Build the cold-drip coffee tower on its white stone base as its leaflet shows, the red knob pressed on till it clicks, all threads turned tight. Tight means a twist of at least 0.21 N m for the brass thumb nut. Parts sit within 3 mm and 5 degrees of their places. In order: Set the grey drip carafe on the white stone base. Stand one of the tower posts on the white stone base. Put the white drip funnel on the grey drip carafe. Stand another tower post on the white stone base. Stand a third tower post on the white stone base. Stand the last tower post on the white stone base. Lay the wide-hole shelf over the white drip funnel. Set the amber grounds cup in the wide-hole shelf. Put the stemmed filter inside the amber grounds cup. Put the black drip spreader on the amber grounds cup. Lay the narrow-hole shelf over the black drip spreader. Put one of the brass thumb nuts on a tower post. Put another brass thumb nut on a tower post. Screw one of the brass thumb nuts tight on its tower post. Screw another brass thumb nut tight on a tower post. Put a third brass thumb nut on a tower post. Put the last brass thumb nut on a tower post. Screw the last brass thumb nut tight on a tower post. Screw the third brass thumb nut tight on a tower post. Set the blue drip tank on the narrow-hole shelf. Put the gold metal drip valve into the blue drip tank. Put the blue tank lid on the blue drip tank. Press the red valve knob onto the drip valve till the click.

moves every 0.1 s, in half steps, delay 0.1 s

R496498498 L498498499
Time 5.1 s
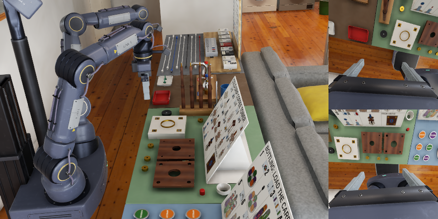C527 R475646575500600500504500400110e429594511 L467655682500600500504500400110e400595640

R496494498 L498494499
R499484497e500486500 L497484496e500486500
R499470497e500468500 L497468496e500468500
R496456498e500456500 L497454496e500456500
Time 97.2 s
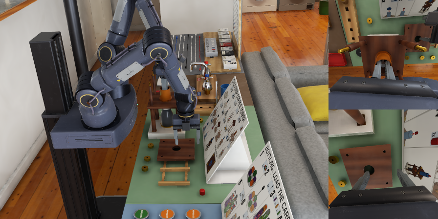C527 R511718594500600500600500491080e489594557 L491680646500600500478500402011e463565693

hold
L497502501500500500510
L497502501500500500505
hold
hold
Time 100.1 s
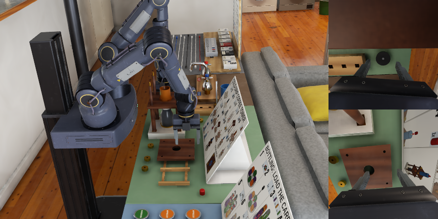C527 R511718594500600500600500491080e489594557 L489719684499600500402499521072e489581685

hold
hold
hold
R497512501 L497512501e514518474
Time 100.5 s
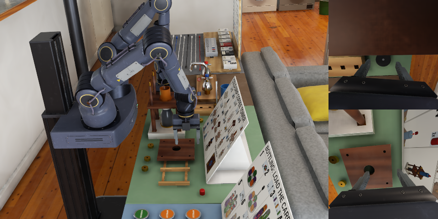C527 R511718594500600500600500491080e489594557 L489720684500600500402500521072e492583677

R495524502 L499524502e525534450
R497532501 L499532502e530546441
R497530501 L500532500e528546449
R497528501e517522507 L499530502
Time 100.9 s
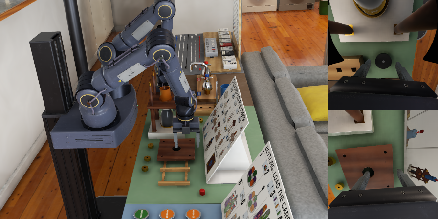C527 R511723595500600500600500491080e491597559 L489725684500600500402500521072e496589669

R497522501e513520505 L499522502
R498514499e508514502 L497512501
Re504506502
hold
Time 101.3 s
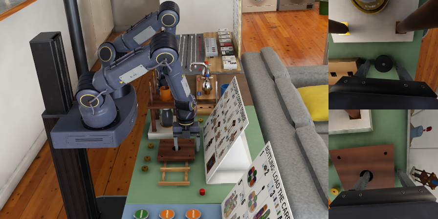C527 R510728595500600500600500491080e494600560 L489729684500600500402500521072e499596663

R497498501500498500472 L498500499500500500468
hold
hold
hold
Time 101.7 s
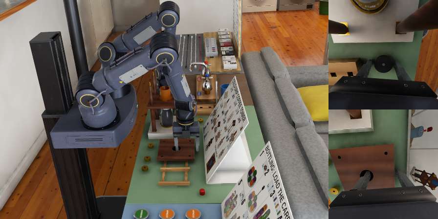C527 R510727595500600500600500492069e494600560 L489729684500600500402500521058e499596662

hold
hold
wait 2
L497480501
L497458501
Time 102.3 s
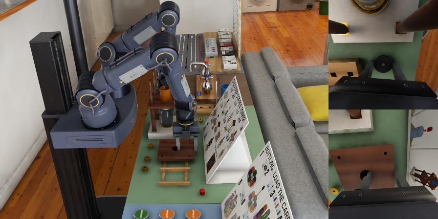C527 R510727595500600500600500492061e494600560 L489729684500600500402500521051e499596662

L495446497
L490446492499500502500
L491446491
L495436497499500497500
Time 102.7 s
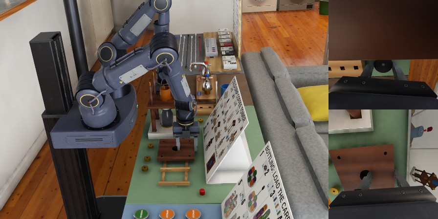C527 R510727595500600500600500492061e494600560 L489718683499600500402499521051e491583677

L493414496
L489394494
L490388497
L495386497
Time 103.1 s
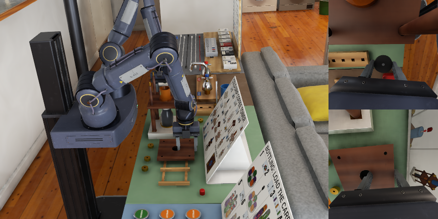C527 R510727595500600500600500492061e494600560 L488700682501600500402501521051e470571704

L501388494
L506386485
L508388477
L510392465499502502500
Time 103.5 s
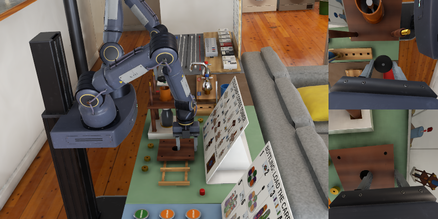C527 R510727595500600500600500492061e494600560 L488677681501600500402501521051e442563709

L511408451
L510426437
L508450424
L503474415
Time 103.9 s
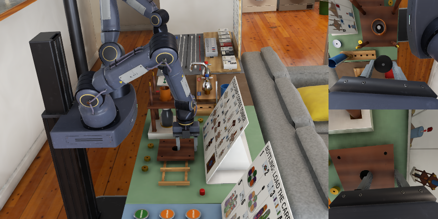C527 R510727595500600500600500492061e494600560 L490659671500600501402500522051e432562708

L501500407
L499524410
L496546420
L496554441
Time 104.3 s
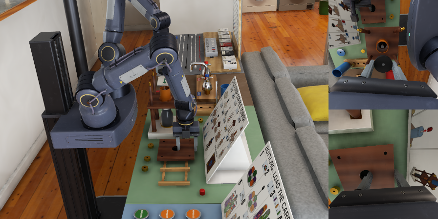C527 R510727595500600500600500492061e494600560 L491661653500600501402500522051e445562706

L495552463
L496538482
L496520495
hold
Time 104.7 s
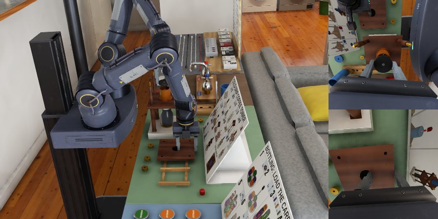C527 R510727595500600500600500492061e494600560 L490670646500600500402500522051e458564700

hold
hold
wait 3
L500510500
L500522500
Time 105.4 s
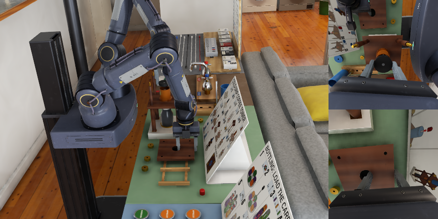C527 R510727595500600500600500492061e494600560 L490670646500600500402500522051e458564700

L500528500
L498522499
L497512501
hold
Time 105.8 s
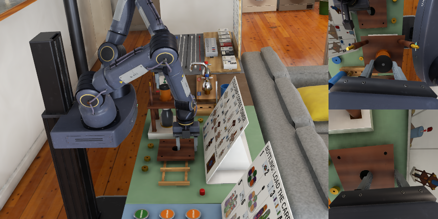C527 R510727595500600500600500492061e494600560 L491675646500600500402500522051e462565698

hold
L497502501500500500515
hold
hold
hold
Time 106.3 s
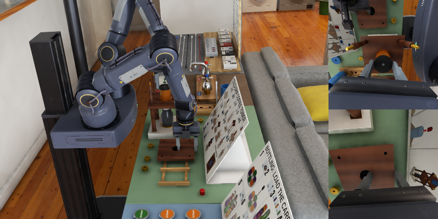C527 R510727595500600500600500492061e494600560 L490676646500600500402500522060e462566698

hold
hold
R500488500 L500490500
R499466502 L500474500
R496436503 L501456507501496498500
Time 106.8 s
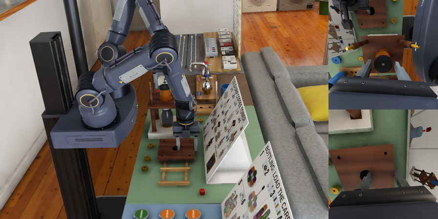C527 R511726594500600500600500492061e493600560 L491675646500600500402500522066e462566698

R492408502 L498442520501490498500
R488392505 L501436539500480500500
R484384507 L506432560500466500500
R483384511 L507444575500458500500
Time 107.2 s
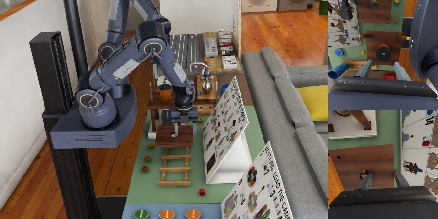C527 R509707595500600500600500492061e484589555 L491663652500600500401500512066e451563703

R482384513500502500500 L506466576500452500500
R478384515 L510496581502450501500
R476384519 L519524586502448501500
R474388522 L530544587500452500500
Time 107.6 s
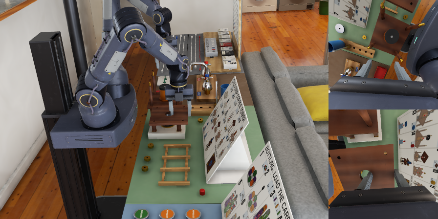C527 R505683598501600500600499492061e468576552 L493658668500600500403500478066e437562707

R473388528 L539556586500458500500
R469396540499502502500 L543562583500466500500
R468408553 L544564577501474498500
R466428570 L537558566501484498500
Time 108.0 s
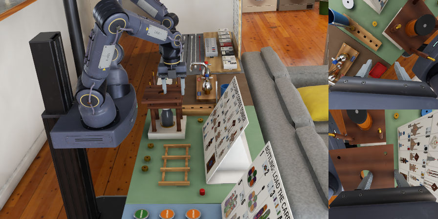C527 R499661605500600500600500491061e454568552 L502670686499600499413499451066e442563708

R465454584e513498526 L523544545501492498500
R465476597500502500500e536504538 L511528526
R467494605 L501512510
R469504611
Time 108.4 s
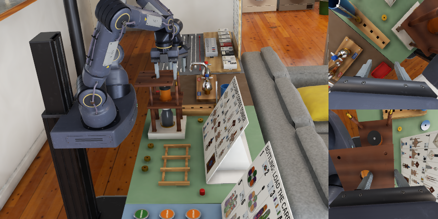C527 R493653623500600499599500490061e455567558 L506678694500600500416500446066e451565710

R472512608502500501500
R481516592
R492518564
R498514537
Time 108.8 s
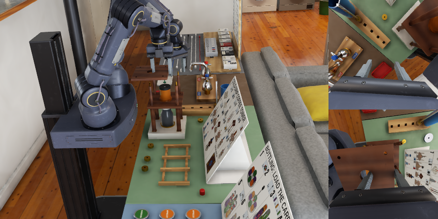C527 R488656643500600499599500490061e465569572 L506678695500600500416500446066e451565710

R498506515
hold
hold
hold
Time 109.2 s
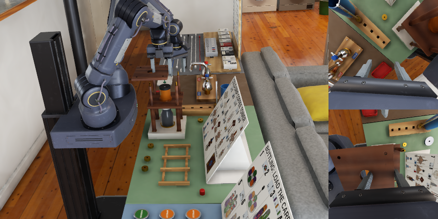C527 R488658647500600500599500490061e468570576 L506678695500600500416500446066e451565710

R498498499
L499498497
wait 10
R497498496
hold
hold
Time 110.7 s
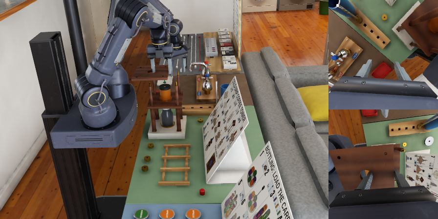C527 R488658647500600500599500490061e468570576 L506678694500600500416500446066e451565710

hold
R511498497
R528500495
R546502491
R553504491
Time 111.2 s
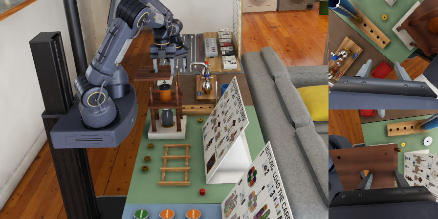C527 R492658646500600500599500490061e469571576 L506678694500600500416500446066e451565710

R549502490500502500500
R533502493
R518508496
R505514498
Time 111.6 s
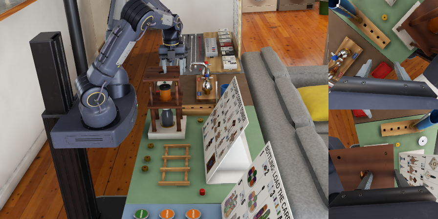C527 R501659645500600500599500489061e473574576 L506678694500600500416500446066e451565710

R498518499
R496516498
hold
hold
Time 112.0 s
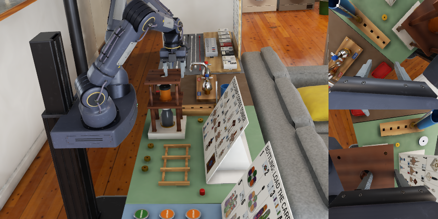C527 R502663645500600500599500489061e474575577 L506678694500600500416500446066e451565710

hold
R496506498
R496516498
R498518499
R498514499
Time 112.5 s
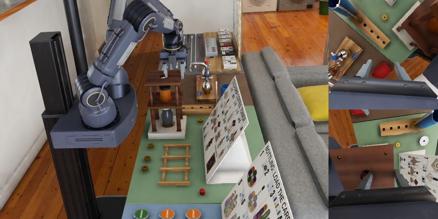C527 R502665645500600500599500489061e475575578 L506678694500600500416500446066e451565710

hold
R497502496
hold
hold
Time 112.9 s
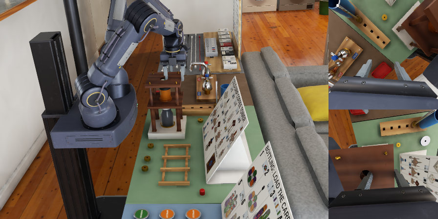C527 R502667645500600500599500489061e476576578 L506678694500600500416500446066e451565710

R498500499500500500516
hold
hold
hold
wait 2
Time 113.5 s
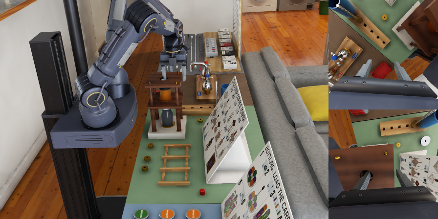C527 R502667645500600500599500489077e476576578 L506678694500600500416500446066e451565710

R496496498 L499498497500500500482
R496482498 L508502493
R497468496501498498471 L520512488
R497464485501494498500 L537532479
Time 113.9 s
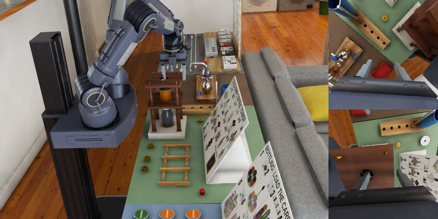C527 R502665645500600500599500489077e475576578 L508679694500600500416500446066e452566710

R492466468500486500500 L550552471
R486470442499474502500 L558566457
R479474418500464500500 L560572444
R470488401500454500500e452484417 L556570432
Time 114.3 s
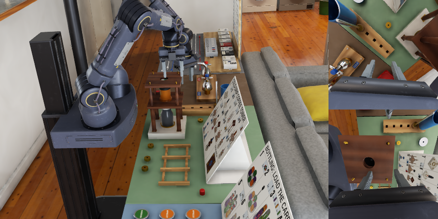C527 R500658637500600500600500502056e471573571 L518690687499600500416499446048e468571708

R460502398500450500500e447488418 L549566424
R454524410498450499500 L543566423501500498500
R448542421498450499500 L537574425
R446564441499454502500 L524576431
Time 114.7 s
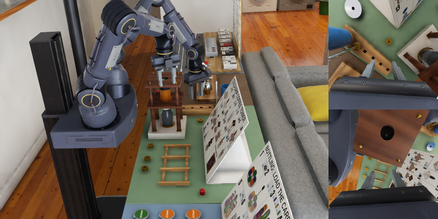C527 R492660617501600500593499536048e460569555 L529705672500600500416500446048e487582699

R445580456499458502500 L513574439
R444594469500464500500 L504560452
R449598481500470500500 L496540466
R456602489500476500500 L495518484
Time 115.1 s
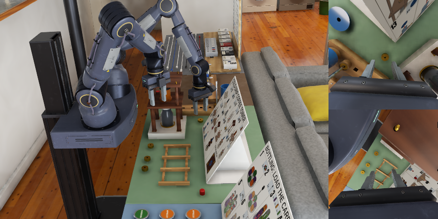C527 R482678608500600500579500561048e458570551 L532719661500600500416500446048e499593688

R459606496500480500500 L496506495
R463606500500484500500
R467608502500488500500e595558568
R472606505500492500500e592568574
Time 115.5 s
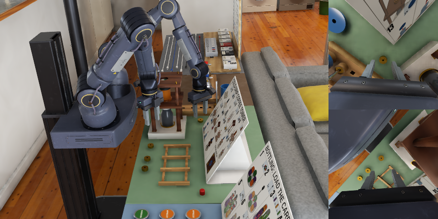C527 R474700608499600500570500571048e474578558 L531721659500600500416500446048e500595685

R477598505501494498500e583578569
R484578505
R489552503
R496526503 L498498499
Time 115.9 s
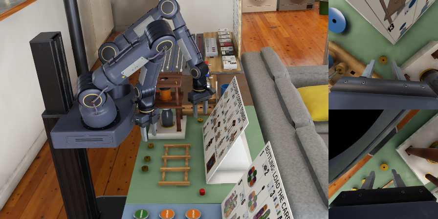C527 R470718608500600500567500574048e491592571 L531720659500600500416500446048e500595685

hold
hold
hold
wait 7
R499512502 L497510501
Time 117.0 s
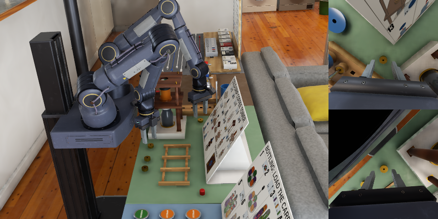C527 R470720609500600500568500574048e493596573 L531720659500600500416500446048e500595686

R501524503 L497522501
R501532503 L497532501
R500532500 L500534500
R500530500 L497530501
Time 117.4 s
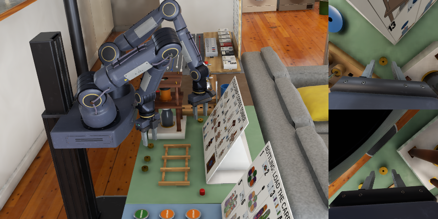C527 R470725609500600500567500574048e496601574 L531724659500600500416500446048e502597684

R497524501 L497522501
R497514501 L498510499
L498504499
hold
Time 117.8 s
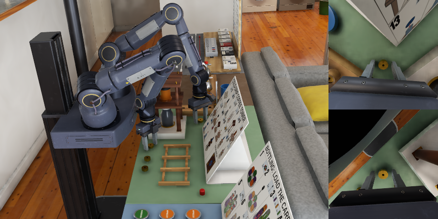C527 R470730609500600500567500574048e499607574 L531729659500600500416500446048e504601683

R498498499500500500469 L498498499500500500469
hold
hold
hold
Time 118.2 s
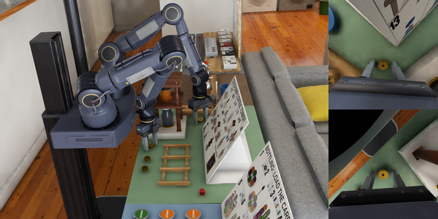C527 R470730609500600500567500574048e499607574 L531730659500600500416500446048e504601683

hold
hold
hold
hold
L499486502500498500500
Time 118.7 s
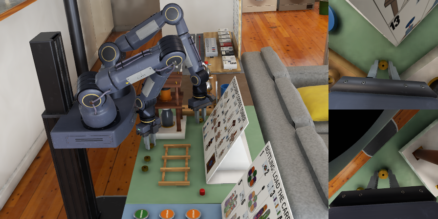C527 R470730609500600500567500574027e499607574 L531730659500600500416500446027e504601683

L500474504500496500500
L505462512500484500500
L509454521500470500500
L508440534500450500500
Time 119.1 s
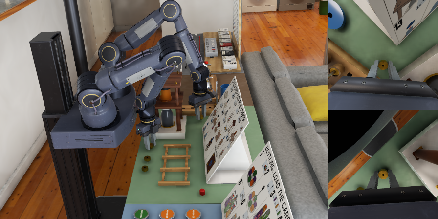C527 R470730609500600500567500574027e499607574 L532724661500600500420500440027e502598685

L507428541500434500500
L501416544500418500500
L497412542500410500500
L489412537502406501500
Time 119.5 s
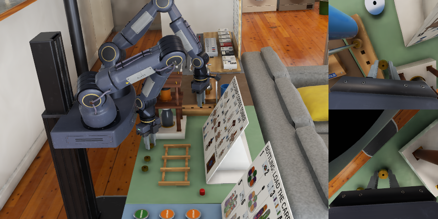C527 R470730609500600500567500574027e499607574 L533709669500600500459500409027e494587689

L483412532502406501500
L477414526500406500500
L473416520500406500500
L469418510500406500500
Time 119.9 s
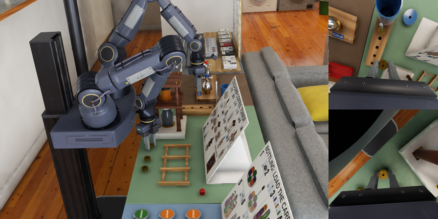C527 R470730609500600500567500574027e499607574 L530691676500600500524500403027e481575689

L464416503502404501500
L459420496502406501500
L457422487500406500500
L455420478500406500500
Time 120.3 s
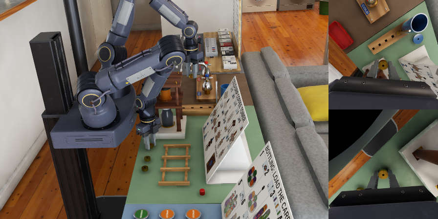C527 R470730609500600500567500574027e499607574 L522675676500600500580500440027e466565688

L453420469500406500500
L452422460502406501500
L451430452502410501500
L459442450500424500500
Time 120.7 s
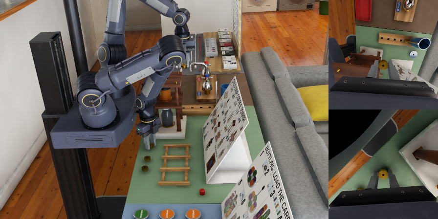C527 R470730609500600500567500574027e499607574 L513659669500600500600500502027e450560689

L467456452500438500500
L477474462499458502500
L484488471499472502500
L490498485500486500500
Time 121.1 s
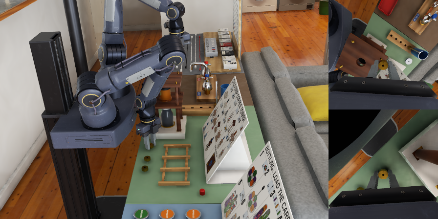C527 R470730609500600500567500574027e499607574 L507651661500600500592500540027e443559691

hold
hold
hold
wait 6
L498514499
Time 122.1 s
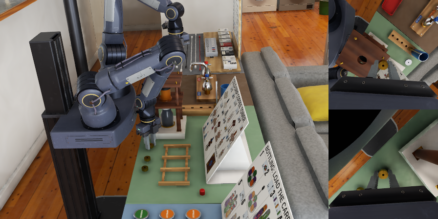C527 R470730609500600500567500574027e499607574 L507651659500600500590500543027e443559690

L497530501
L497538501
L497536501
L498530499
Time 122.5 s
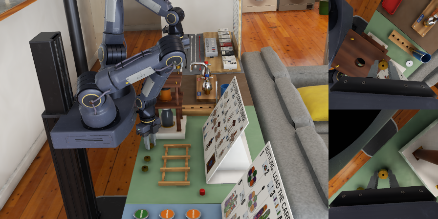C527 R470730609500600500567500574027e499607574 L507657660500600500590500544027e445559688

L498522499
hold
L496502498
hold
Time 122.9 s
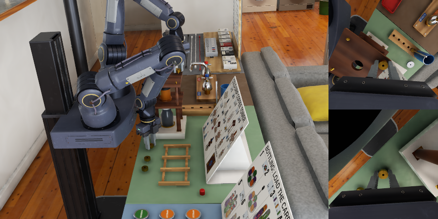C527 R470730609500600500567500574027e499607574 L507661659500600500590500543027e447559686

hold
hold
R498478499
R498454499
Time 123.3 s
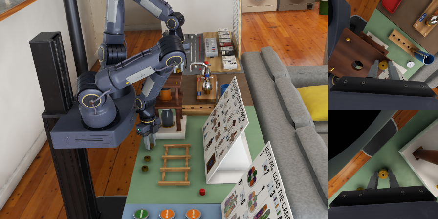C527 R470729609500600500567500574027e499607574 L506661659500600501590500543027e447559686

R499424497500496500500
R498404495500492500500
R501390494500486500500
R504386493500482500500e400406429
